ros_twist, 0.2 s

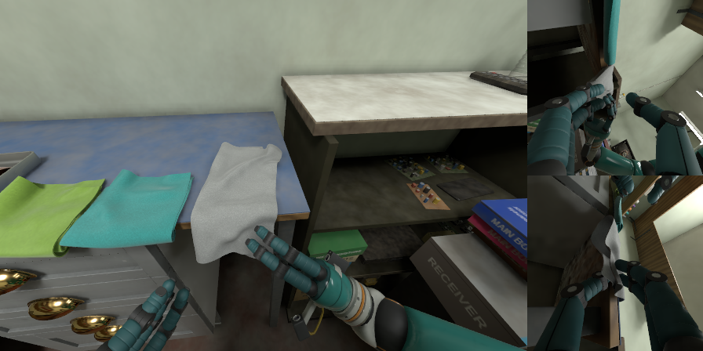R 348 -20 794, 44 79 43, -69 -1 73, 0, tips 0 -9 147, 12 7 148, -12 9 148. L 281 102 795, 76 -55 35, -43 0 90, 30, tips 0 24 145, 12 -23 146, -12 -23 147. Base. Head -6 40. Camera 193 -8 1053, 76 -8 -64, -10 -100 0

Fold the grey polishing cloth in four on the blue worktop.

right_twist: {linear: {x: -0.029, y: 0.000, z: 0.035}, angular: {x: 0.01, y: 0.48, z: 0.00}}
right_gripper: {position: 0.000}
right_thumb: {thumb_x: 0.000, thumb_y: 0.000, thumb_z: 0.000}
right_index: {index_x: 0.000, index_y: 0.000, index_z: 0.000}
right_middle: {middle_x: 0.000, middle_y: 0.000, middle_z: 0.000}
left_twist: {linear: {x: 0.000, y: 0.000, z: 0.000}, angular: {x: 0.00, y: 0.00, z: 0.00}}
left_gripper: {position: 0.030}
left_thumb: {thumb_x: 0.000, thumb_y: 0.000, thumb_z: 0.000}
left_index: {index_x: 0.000, index_y: 0.000, index_z: 0.000}
left_middle: {middle_x: 0.000, middle_y: 0.000, middle_z: 0.000}
cmd_vel: {linear: {x: 0.000, y: 0.000}, angular: {z: 0.00}}
head: {pan: 0.00, tilt: 0.00}
